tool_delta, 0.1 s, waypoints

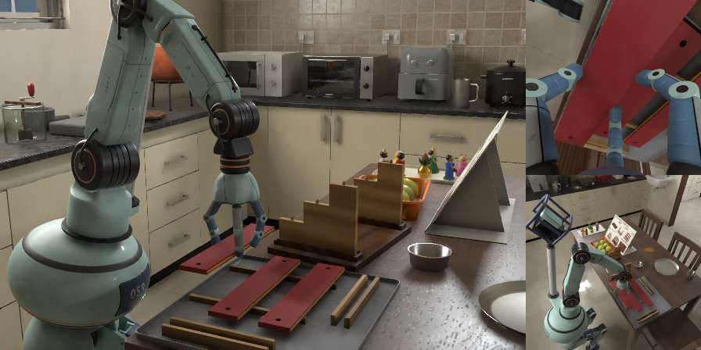R -55 427 1183, 0 100 0, 90 0 -44, 65, tips 0 -48 148, 30 21 147, -30 21 147. Base. Camera 1261, 0 24 97, 100 1 0

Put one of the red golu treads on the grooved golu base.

R567511463500499499484t500524495i503487498m499486498 B500500500
